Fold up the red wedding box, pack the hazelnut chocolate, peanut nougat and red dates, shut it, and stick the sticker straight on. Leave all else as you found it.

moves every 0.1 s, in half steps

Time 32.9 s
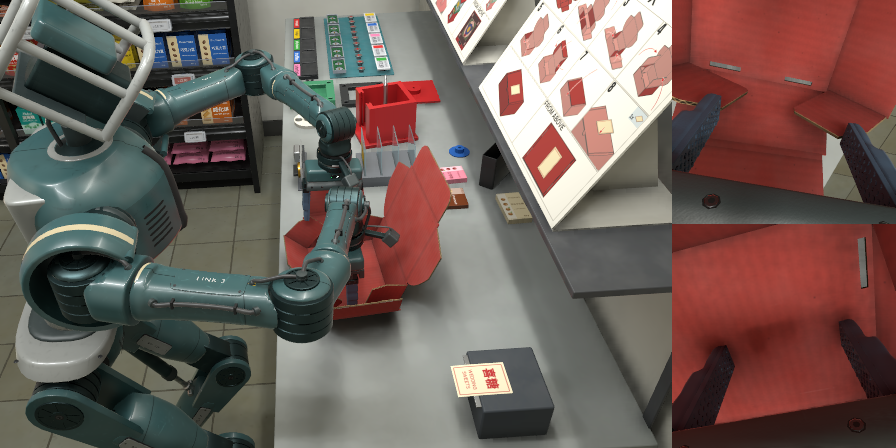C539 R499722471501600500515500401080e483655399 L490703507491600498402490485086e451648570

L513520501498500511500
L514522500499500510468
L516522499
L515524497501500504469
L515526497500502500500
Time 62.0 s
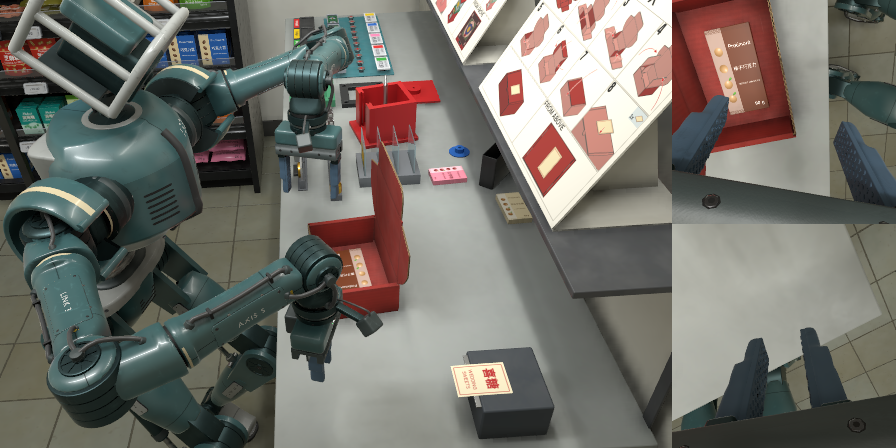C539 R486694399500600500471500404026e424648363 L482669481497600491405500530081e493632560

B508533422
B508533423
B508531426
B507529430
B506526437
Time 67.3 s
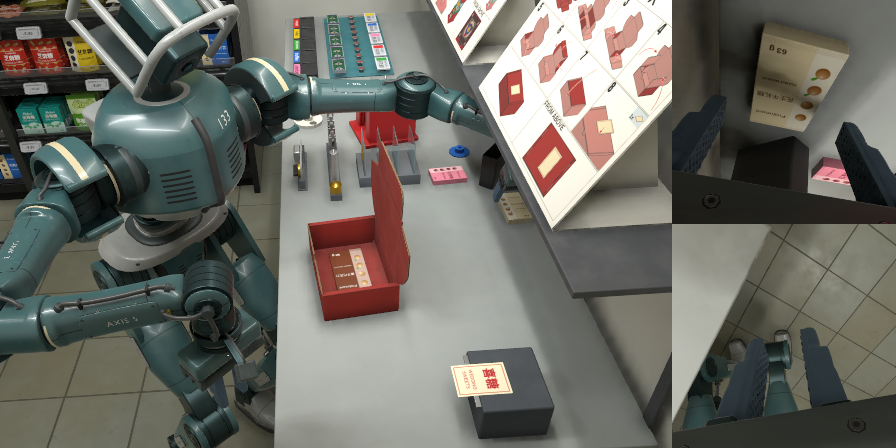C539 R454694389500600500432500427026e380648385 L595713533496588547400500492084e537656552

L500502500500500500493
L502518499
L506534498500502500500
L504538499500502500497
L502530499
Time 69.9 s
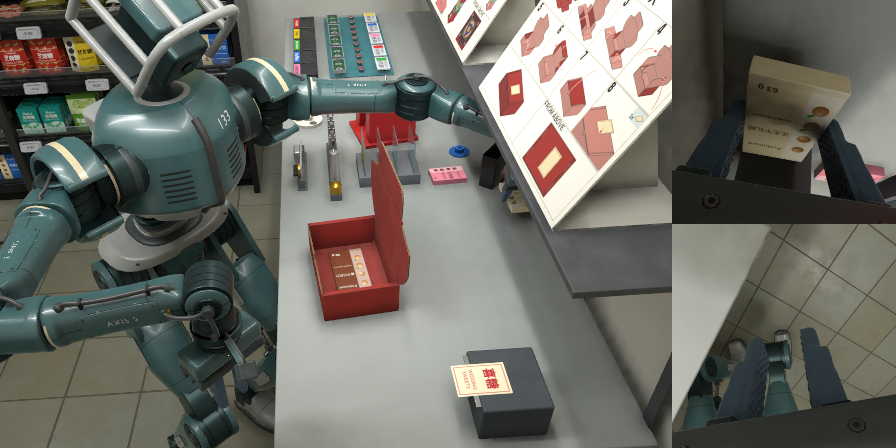C539 R454694389500600500432500427026e380648385 L596713533497588547400500492055e537656551

L479500494501502490500
L459498489501506480500
L448496487502506477500e488488568
L438492483499506477500
L427482477494506473500
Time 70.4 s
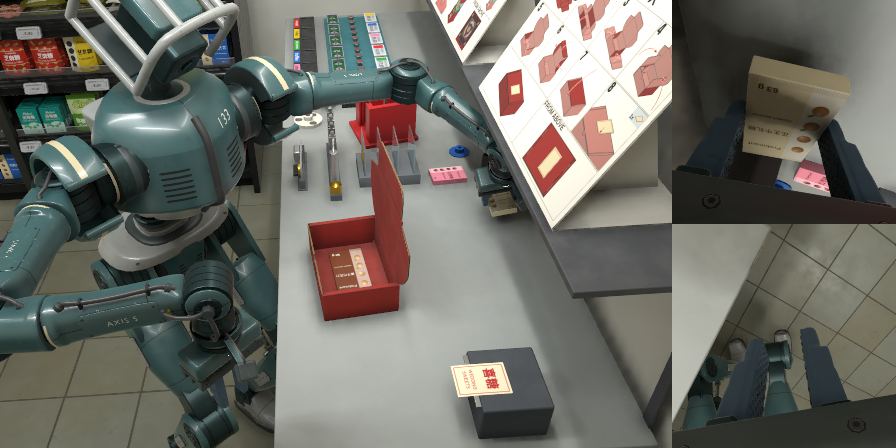C539 R454694389500600500432500427026e380648385 L585712530514587546402517497055e534654566

L416470474487508470500
L410450469481508474500
L409434464473506482500
L419420460466506492500
L426410460462506501500
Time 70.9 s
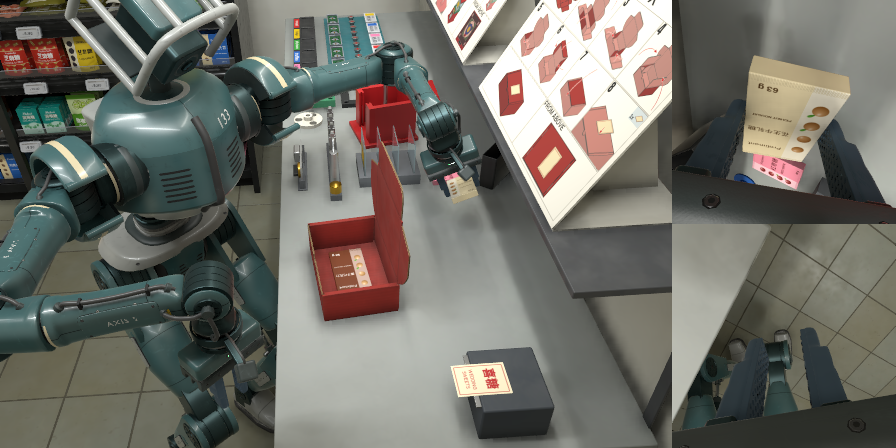C539 R454694389500600500432500427026e380648385 L559695521534591522407536497055e528651582

L434404462461506507500
L440400463463506510500
L445396464463504513500
L449392467462504515500
L450390471463504517500
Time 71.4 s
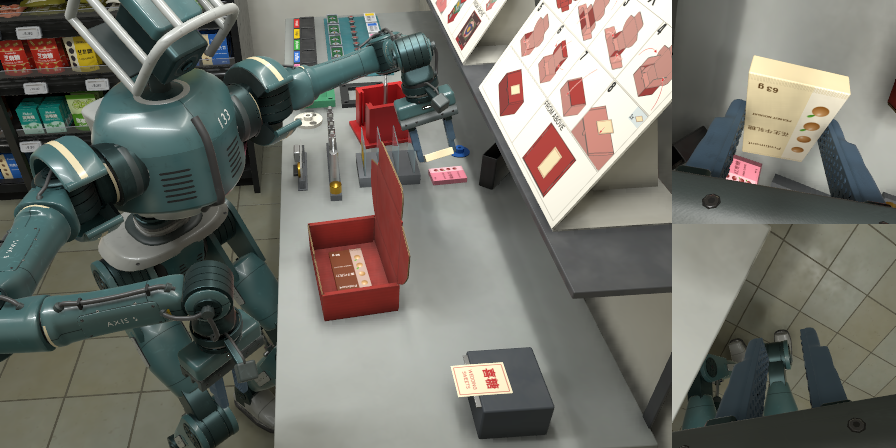C539 R454694389500600500432500427026e380648385 L545670513526596491404525491055e525647587

L446390476463504517500e496476501
L437394484466502518500
L425404492472500519500
L407430490482496519500
L391458484491494518500
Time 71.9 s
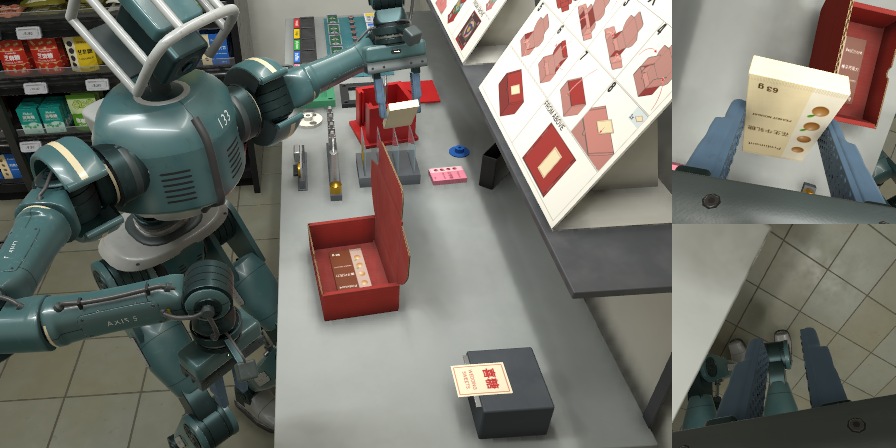C539 R454694389500600500432500427026e380648385 L525645509510593465401505486055e525641586

L386490470506494516500
L392516456516494513500e527456432
L407542439524498511500e531454410
L422560429527504508500e531462391
L433574424528508506500e526474377
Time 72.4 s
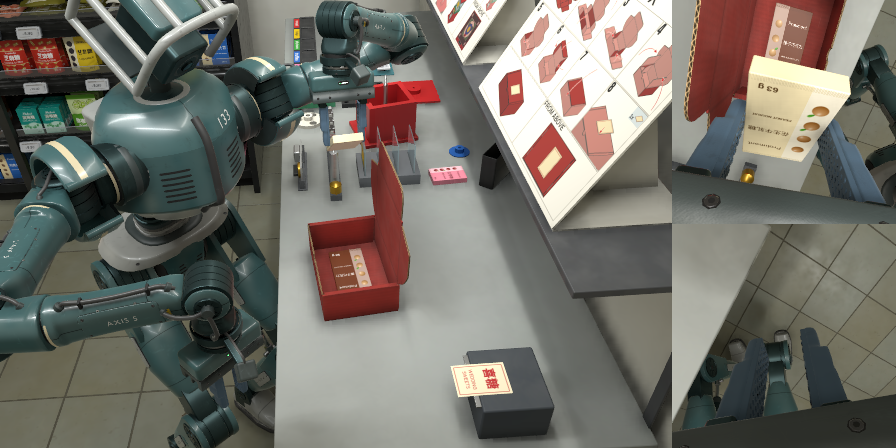C539 R454694389500600500432500427026e380648385 L496653495501599484401498484055e532631566

L439578423527508504500e519484372
L440582424526508502500e510494366
L444584427523508502500e500506370
L449582433520508501500e491512381
L456572441518508502500
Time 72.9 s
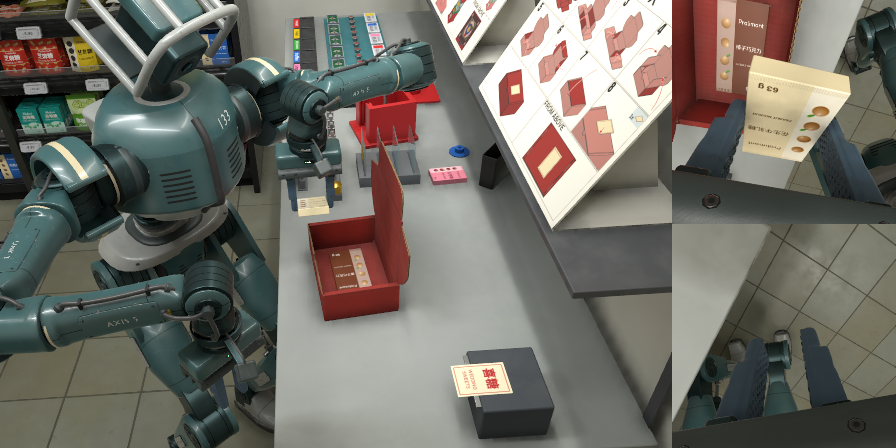C539 R454694389500600500432500427026e380648385 L481675477500600507400500491055e533630531

L473544463
L490516485503502501500
L499502498
hold
hold
B500498506
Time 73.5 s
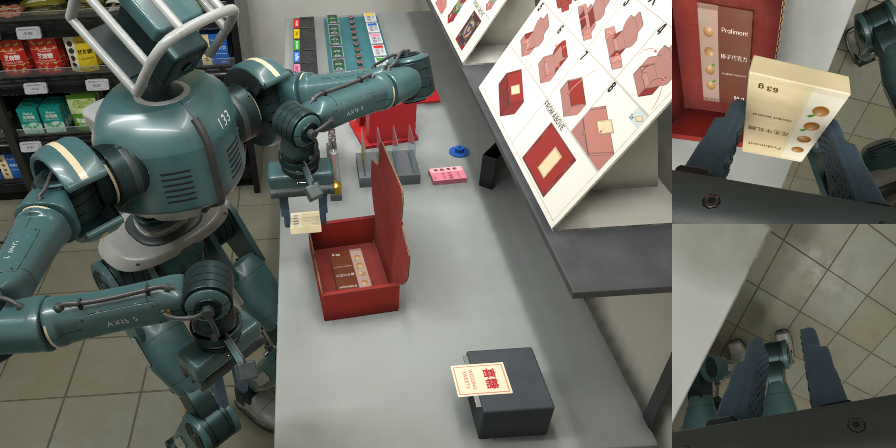C539 R454694389500600500432500427026e380648385 L479679474499600510400500492055e531632523

B499496518
B498493532
B498491545
B498488555
L500500500 B498486563
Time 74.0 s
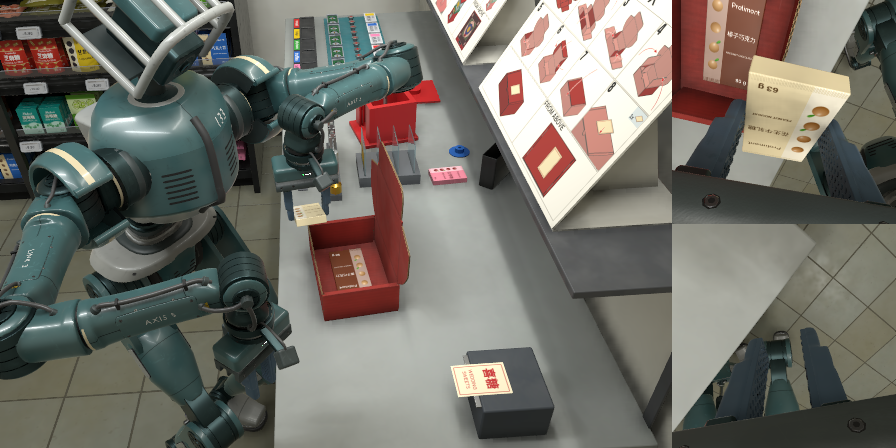C539 R467694394500600500442500418026e394648380 L480679481498600510402500479055e525632536

B497485569
B497485573
B497485573
B498485570
B498486565
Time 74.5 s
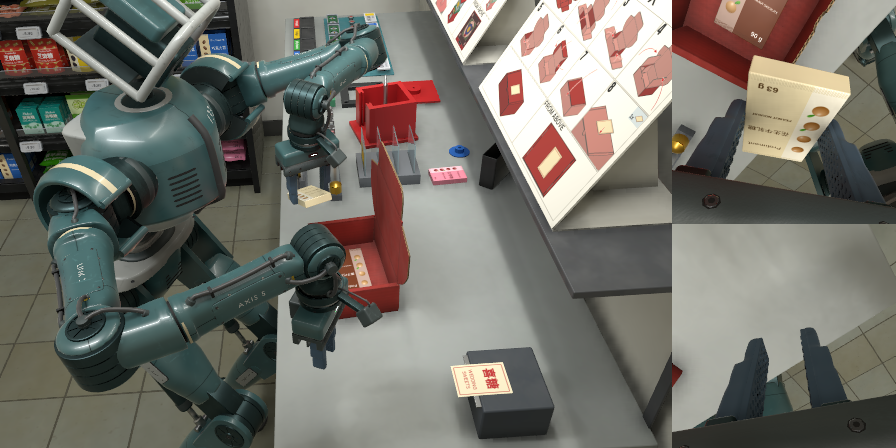C539 R491694408500600500466500406026e424648375 L480679495496600509412500453055e508632561

B498487558
B498490548
B498492536
B499495523
B500498510
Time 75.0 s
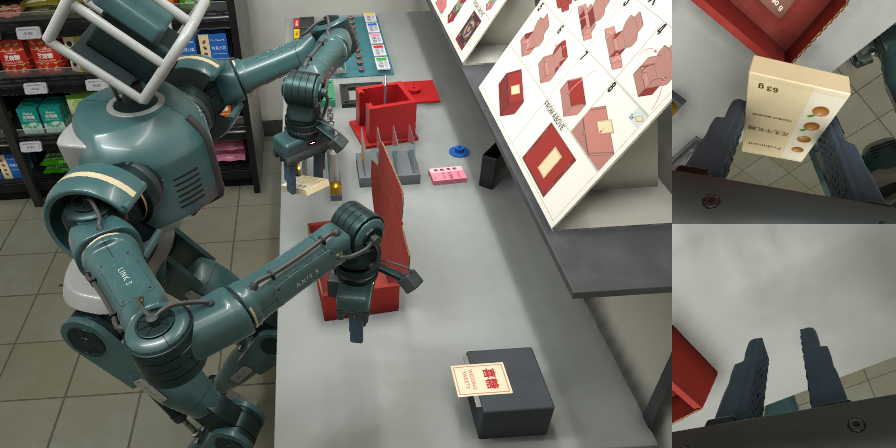C539 R502694419500600500482499402026e443648376 L478679503494600508420500440055e495632573

hold
hold
hold
hold
hold
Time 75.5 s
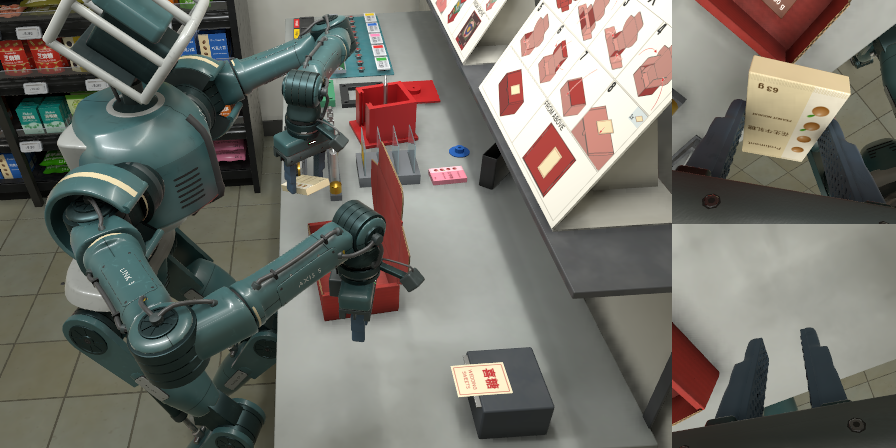C539 R503694419500600500483500402026e443648376 L478679503494600508421500439055e495632573

L510508493500536493500
L521514484499572488500
L526518481503584486500
L526518481504584485500
L524518482509584484500e506504477
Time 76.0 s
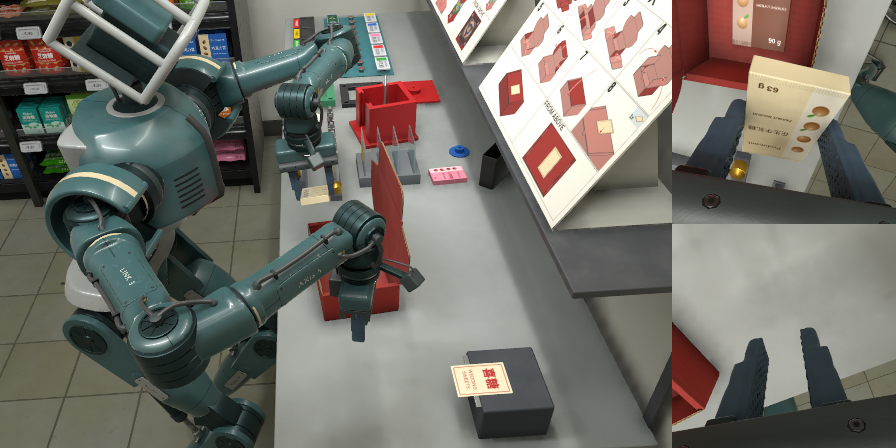C539 R503694419500600500483500402026e443648376 L483683499511599508401511502055e497635568

L524518482512586485500e504502478
L524518482516584485500e504502478
L524520482519584485500e503502476
L527518482522582486500e502498477
L528520481526580485500
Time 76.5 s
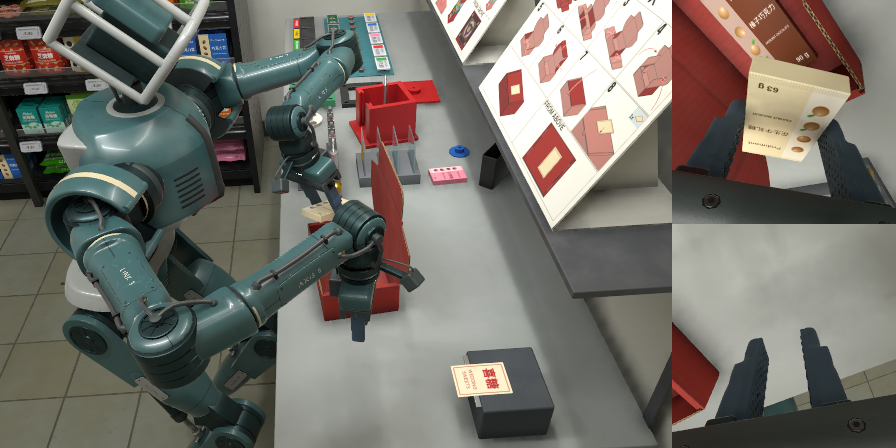C539 R503694419500600500483500402026e443648376 L489688494530595508430517569055e498635562

L531526482531578485500
L532534483532576486500
L531548489527558490500
L527556494517536493500
L515536497508518497500
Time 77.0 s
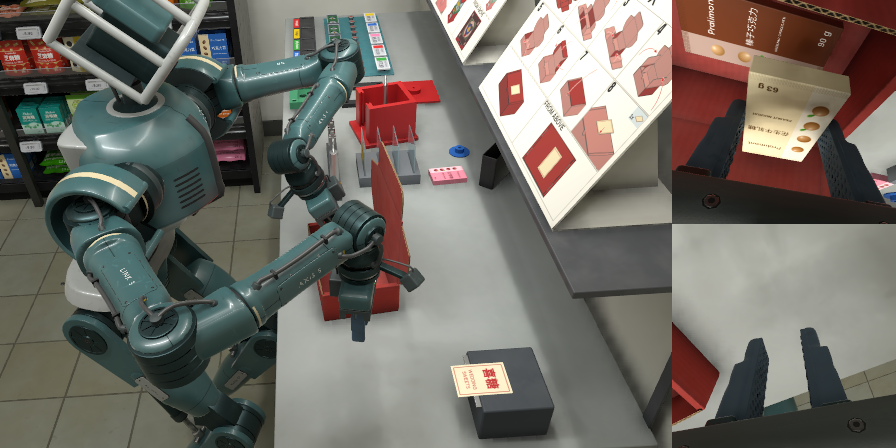C539 R503694419500600500483500402026e443648376 L498701491545589508483500599055e499638556

hold
hold
hold
L500530500
L500560500
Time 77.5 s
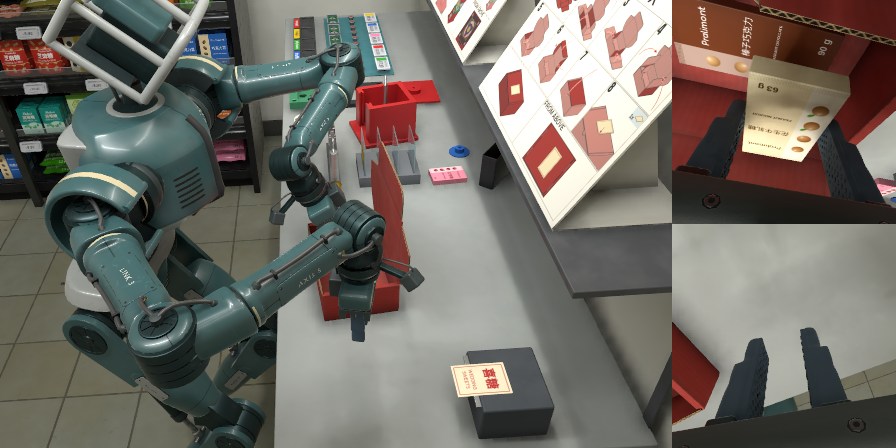C539 R503694419500600500483500401026e443648376 L498704491546589507485500599055e499640556

L500566500
L500554500
L500540500
L500530500
L500516500
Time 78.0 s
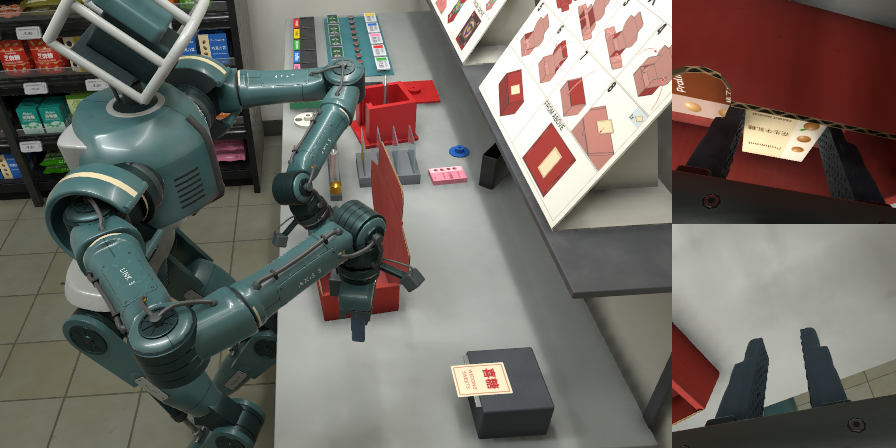C539 R503694419500600500483500402026e443648376 L498718490546589507485500599055e500648554

hold
L500500500500500500500
hold
L500500500500500500511
hold
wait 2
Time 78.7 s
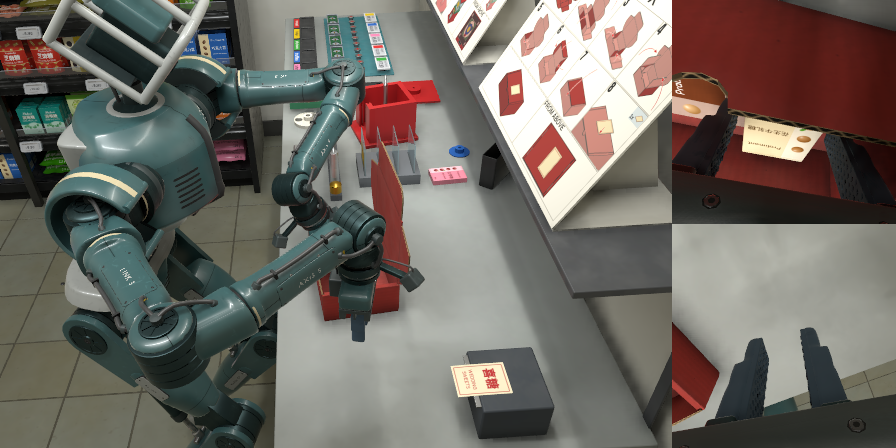C539 R503694419500600500483500402026e443648376 L498718490546588507485500599066e500649554

L500498500
L500486500
L500470500
L500452500e497466502
L500438500
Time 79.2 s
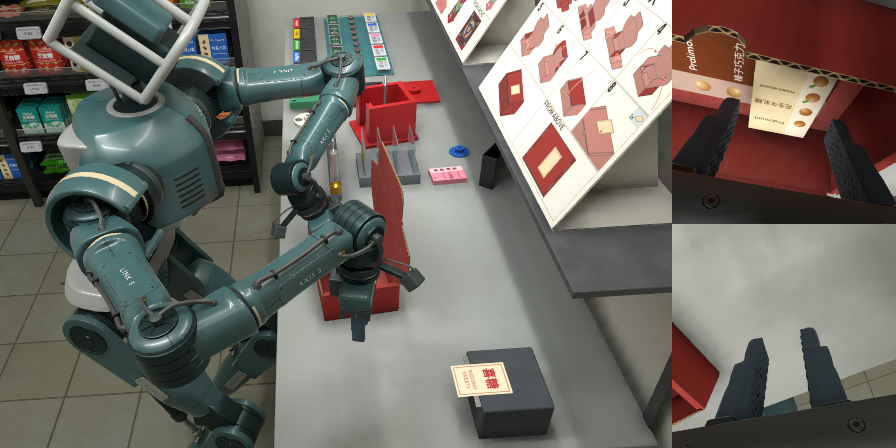C539 R503694419500600500483500402026e443648376 L498710490546588507485500599066e500644555

L500430500
L499424506498496501500
L497422528491478504500
L493422555480456506500
L492420575476442507500e478468586
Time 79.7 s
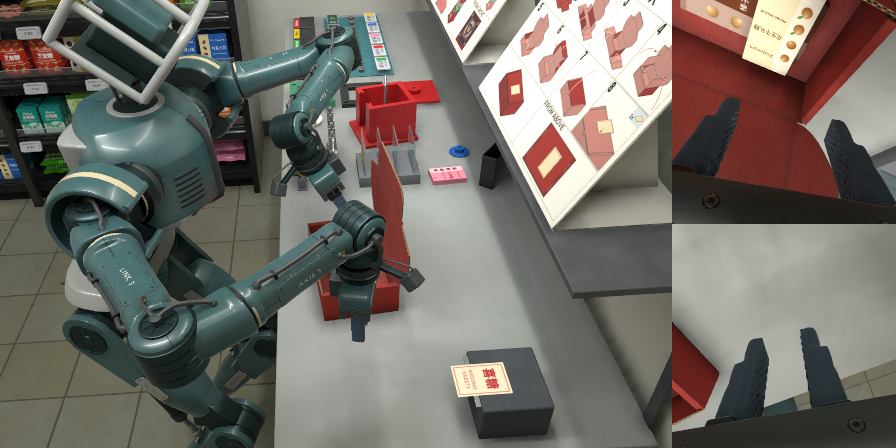C539 R503694419500600500483500402026e443648376 L498691497543590508468507594066e497635564

L493414584473434506518e462446598
L496412589470426505500e449446604
L503420594469422504500
L525446599469420504500
L546472599469418501500
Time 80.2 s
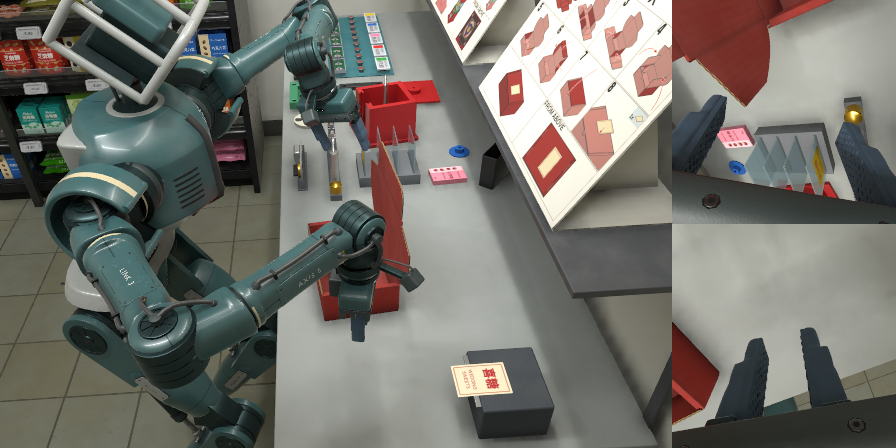C539 R503694419500600500483500402026e443648376 L501669524532595507412527540084e485627593

L565504594471418503500
L577530588474420505500
L584548583479424504500e471538543
L585554578481428503500e476532533
L586558572481430501500e488530518
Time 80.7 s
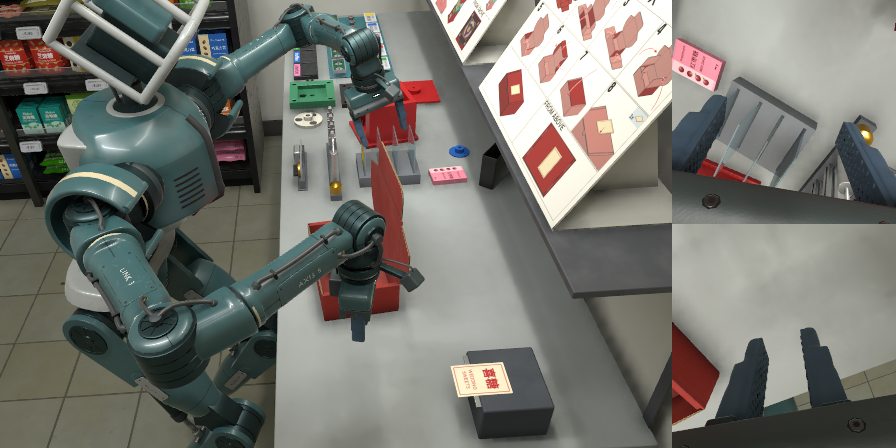C539 R503694419500600500483500402026e443648376 L523679546523597505409523465084e475637609

L589562568484430501500e497528509
L588568564484430501500
L585572559484430498500
L576582553484426498500
L569590546484422501500
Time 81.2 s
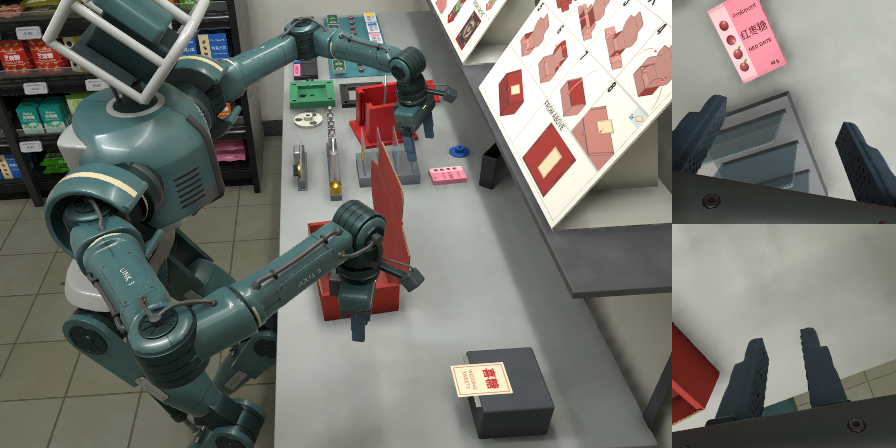C539 R503694419500600500483500402026e443648376 L546699563518598504454512412084e476645609

L565592536484420508500
L563584526486424514500e548528449
L562556517491438518500e554520433
L554528510494454521500e558510421
L533510502496476515500e540504440
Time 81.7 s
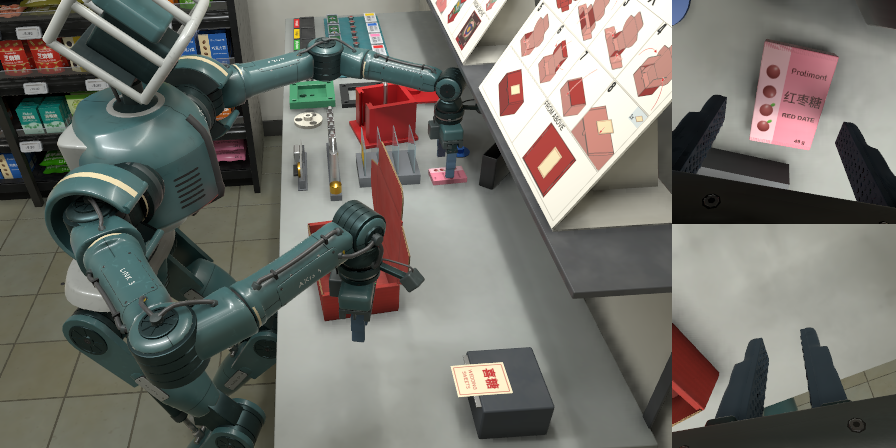C539 R503694419500600500483500402026e443648376 L562714569501600500510500400084e489652594

L512500497499492506500e512502475
hold
hold
hold
hold
